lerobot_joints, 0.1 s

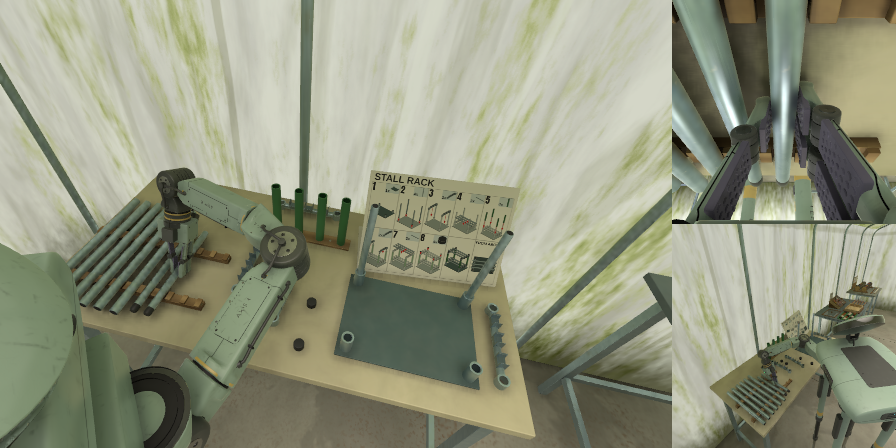R joints -24 104 -90 93 -56 96 73, 331 445 29, -26 -27 -93, 71 -70 0, 18. Torso joints 570. Base. Camera 343 -230 781, 43 57 -70, 84 -53 9
{"j1.pos": -24.3, "j2.pos": 103.6, "j3.pos": -89.9, "j4.pos": 93.4, "j5.pos": -55.5, "j6.pos": 96.1, "j7.pos": 72.9, "grip.pos": 15, "t1.pos": 569.9, "forward.pos": 0.0, "left.pos": 0.0, "turn_left.pos": 0.0}

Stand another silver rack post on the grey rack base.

{"j1.pos": -24.3, "j2.pos": 103.9, "j3.pos": -89.6, "j4.pos": 93.2, "j5.pos": -55.2, "j6.pos": 96.3, "j7.pos": 73.0, "grip.pos": 0, "t1.pos": 570.0, "forward.pos": 0.0, "left.pos": -0.2, "turn_left.pos": 0.0}
